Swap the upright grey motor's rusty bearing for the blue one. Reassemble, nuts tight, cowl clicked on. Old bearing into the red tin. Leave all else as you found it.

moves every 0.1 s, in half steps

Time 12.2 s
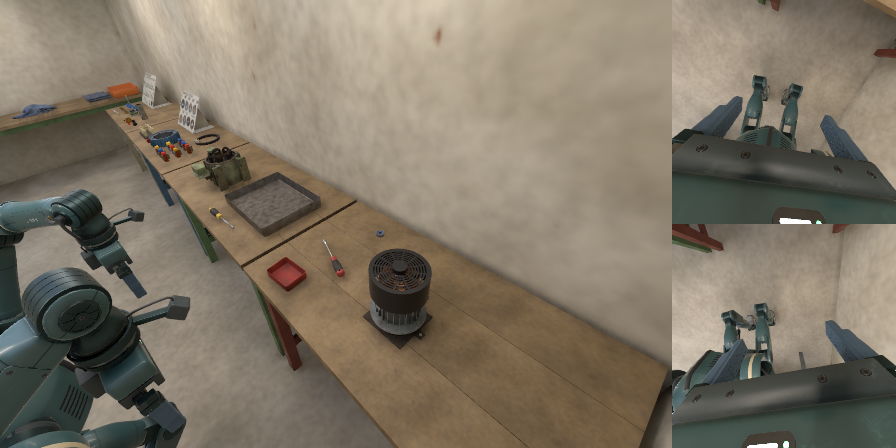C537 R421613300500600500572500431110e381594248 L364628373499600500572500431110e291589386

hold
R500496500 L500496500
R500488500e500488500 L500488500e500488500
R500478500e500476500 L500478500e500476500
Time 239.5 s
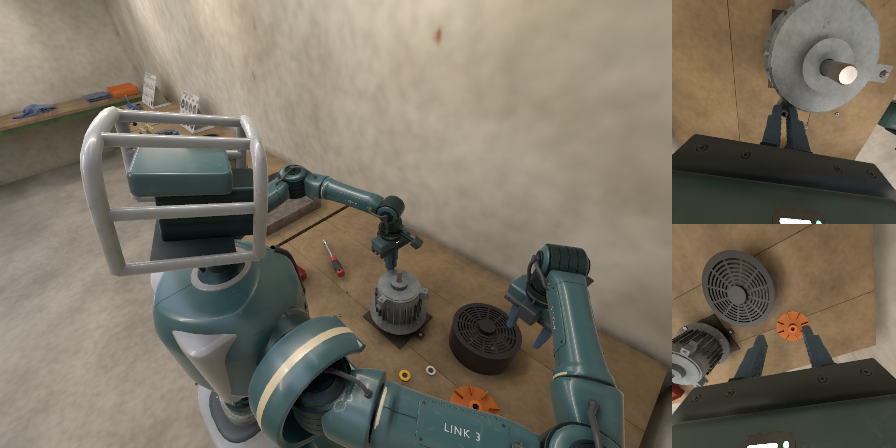C537 R585656342500600500551500414050e555611274 L524676418500600500417500445009e456610448

hold
hold
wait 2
L497500500500518500500
L497502500500542500500
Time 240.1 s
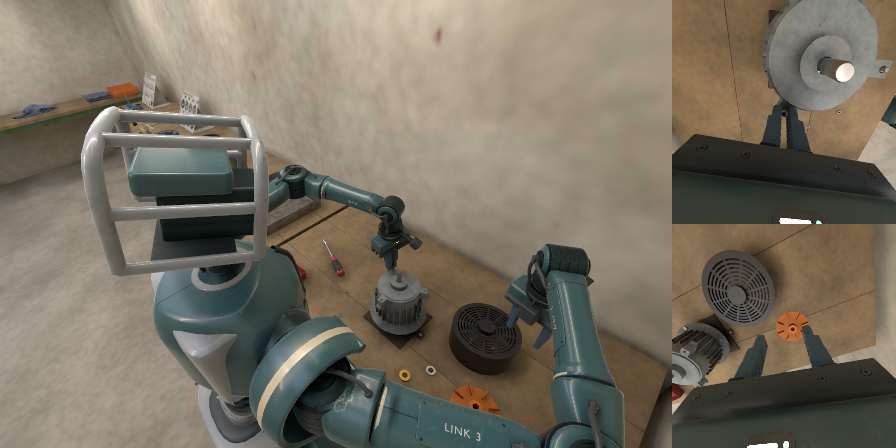C537 R585656342500600500551500414050e555612274 L524676418500600500412500452009e456610448

L496502499502576501500
L497502497502606501500
L498504499502622501500
L501504498502626501500
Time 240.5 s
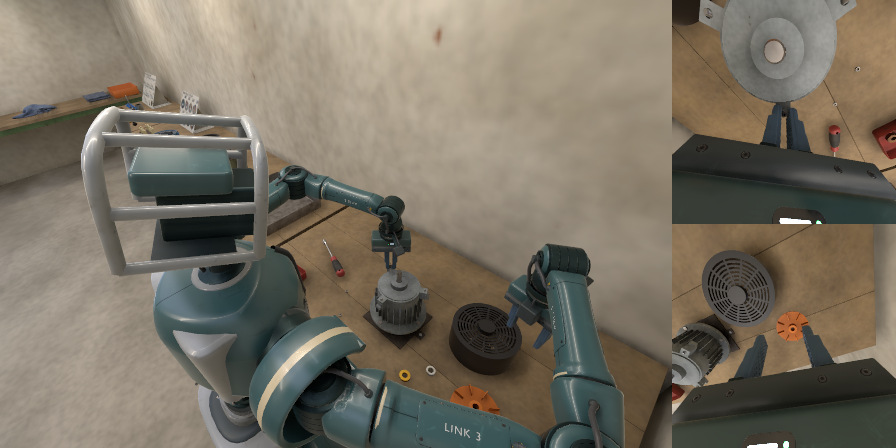C537 R585656342500600500551500414050e555611274 L524677418500600500403500524009e456611448

L500504500503626500500
L502504501503626500500
L500504500500626500500
L500504500500626500500
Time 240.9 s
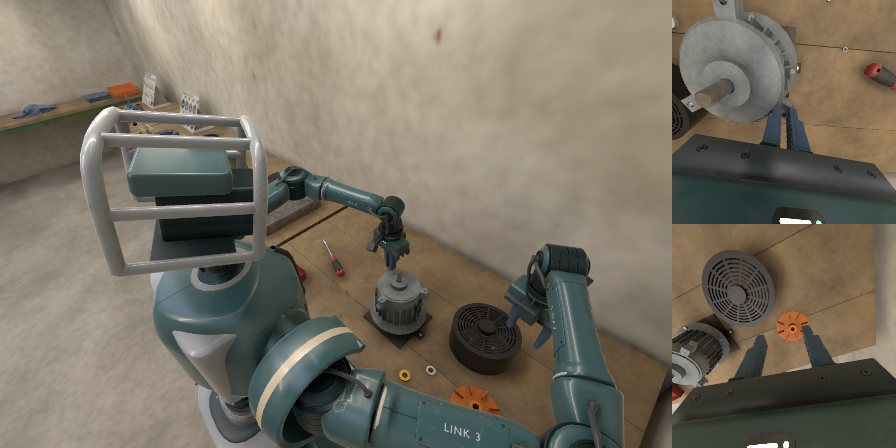C537 R585656342500600500551500414050e555612274 L524677418500600500458500591009e456611448

L500504500501626498500
L500504500503626500500
L500504500503626500500
L500504500502626501500e499498502
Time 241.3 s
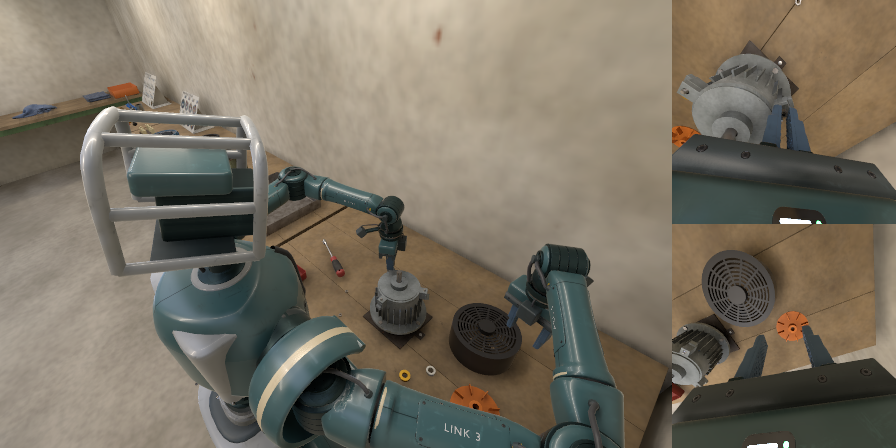C537 R585656342500600500551500414050e555612274 L524677418501600501544499590009e456612449

L501504498500626500500
L500504497503626500500
L500504497503626500500
L500502497502626501500
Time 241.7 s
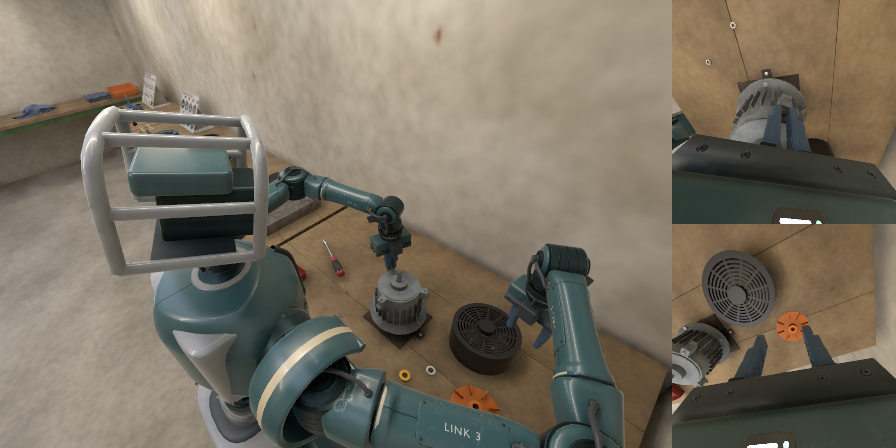C537 R585656342500600500551500414050e555611274 L524677418501600501598499522009e456611449

L500500497500626500500
L500496497500618500500
L500494497500578500500
L498490499
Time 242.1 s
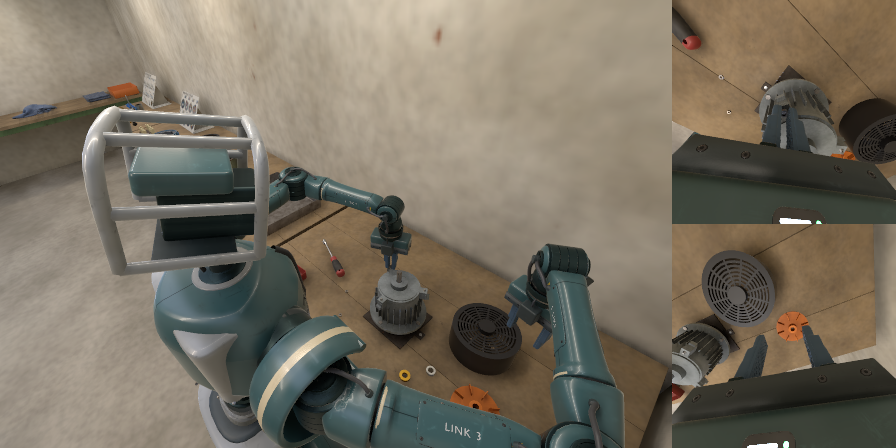C537 R585656342500600500551500414050e555612274 L524677418500600500590500456009e456612449

L498490499500506500500
hold
hold
L498498499
hold
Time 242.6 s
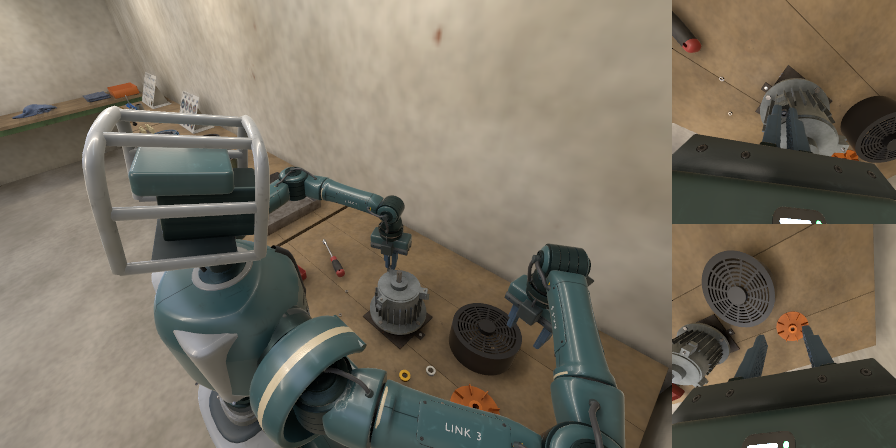C537 R585656342500600500551500414050e555611274 L524677418500600500589500455009e456612449

hold
hold
L500500500
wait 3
L498496499500464500511
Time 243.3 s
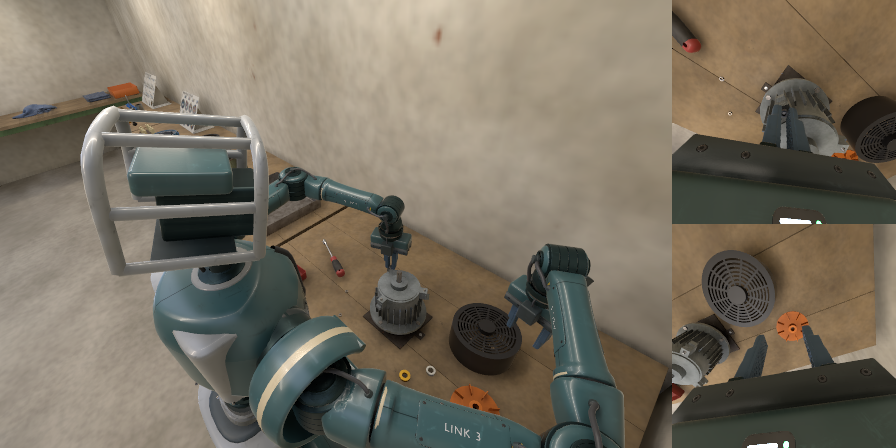C537 R585656342500600500551500414050e555611274 L524677418500600500590500457009e456612449

L498492499500426500500
L498492499496400499500
L500498500492388501500
L500502500490382502500
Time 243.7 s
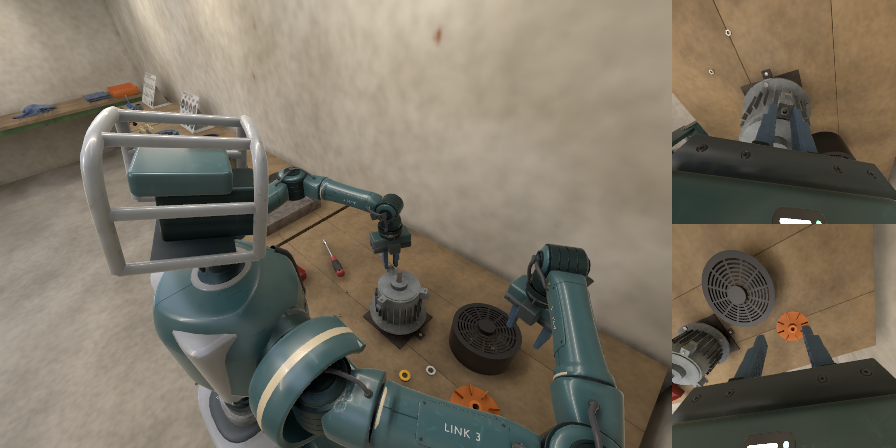C537 R585656342500600500551500414050e555611274 L524676418501600497596500528020e455612449

L500502500489380504500
L500502500489380504500
L500502500489380507500
L500502500489380509500
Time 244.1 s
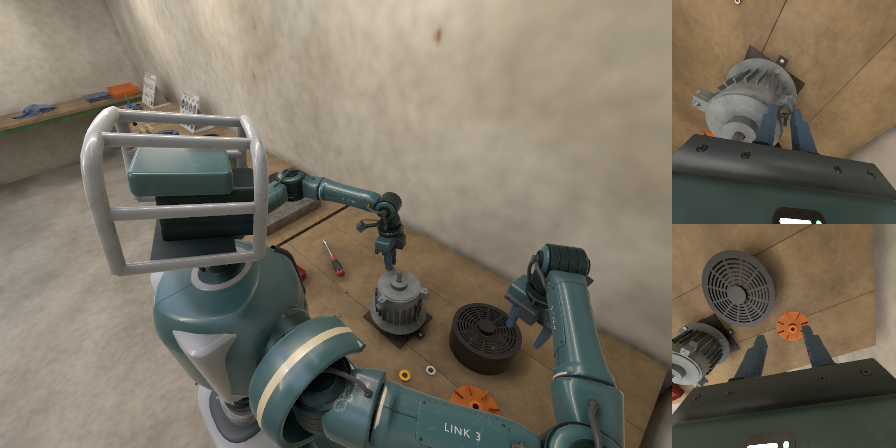C537 R585656342500600500551500414050e555611274 L524676418502600492541507591020e454614450

L500502500489380509500e493496505
L502502501490380512500
L500500500488382514500
L500500500487382515500
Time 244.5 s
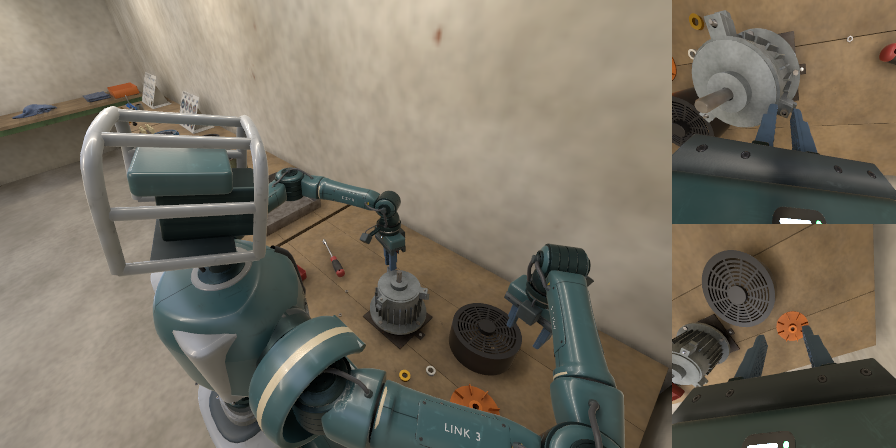C537 R585656342500600500551500414050e555611274 L524676418502599486458513590020e453613451

L500500500487382515500
L500500500487382518500
L500500500488382521500
L500502500489382522500
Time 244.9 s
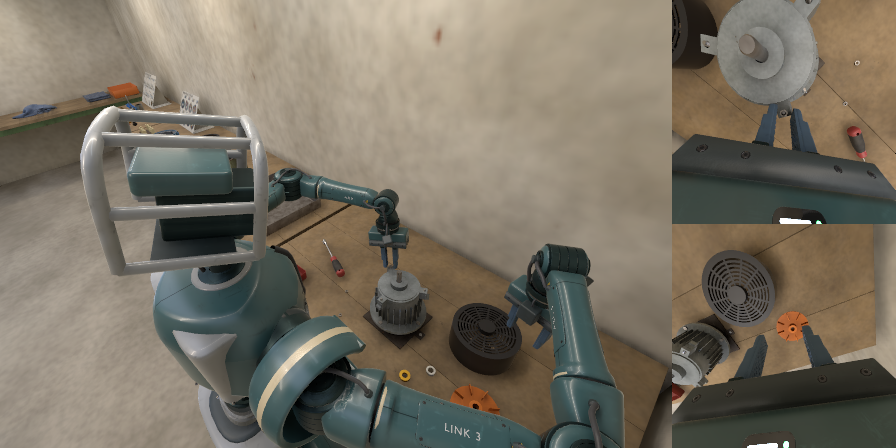C537 R585656342500600500551500414050e555611274 L524676418503598481404508526020e451614452

L500504500493382523500
L500502500495384525500
L500500500495392522500
L500500500497430513500
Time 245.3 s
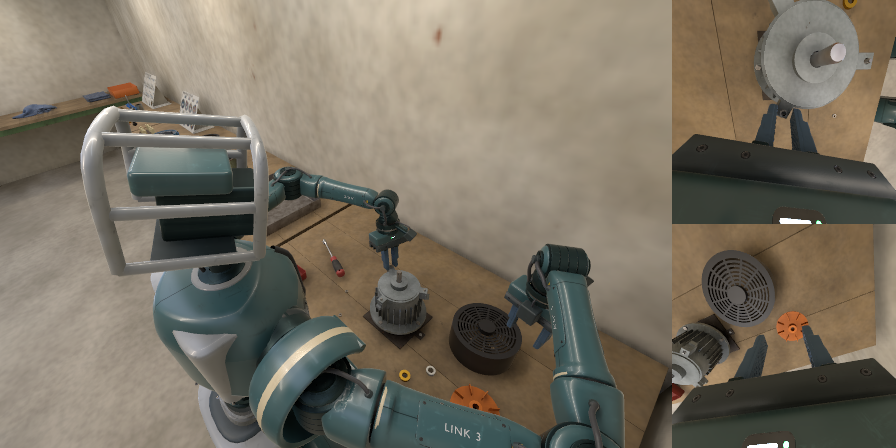C537 R585656342500600500551500414050e555611274 L524677418503598480414493450020e451613452

L500500500498472506500
L500500500
L500500500500500500500
hold
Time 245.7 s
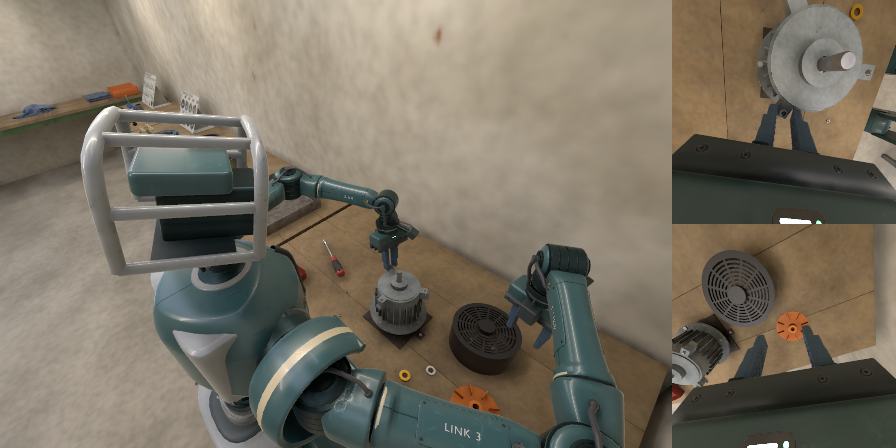C537 R585656342500600500551500414050e555611274 L524677418503598480417492445020e451613452

hold
L500500500501516496489
L500500500502538491500
L500500500503572487500
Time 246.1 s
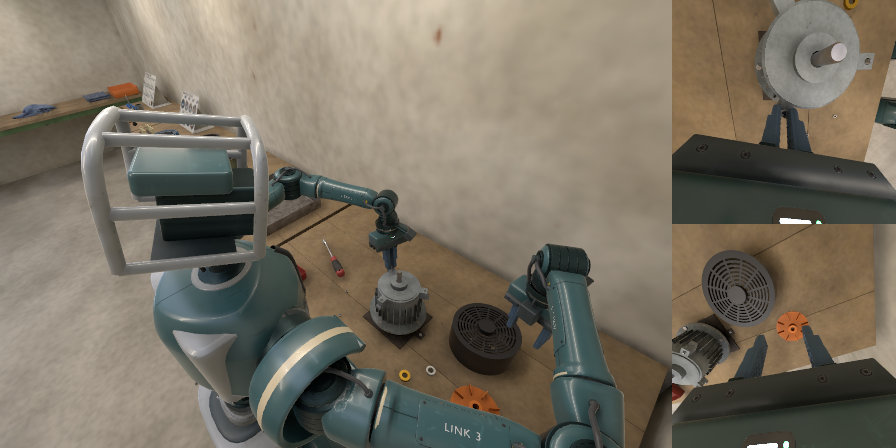C537 R585656342500600500551500414050e555611274 L524677418504598480408496461010e451613452

L498500499505600481497e504500498
L498500499507614477500
L498500499507616477500
L500500500507618477500
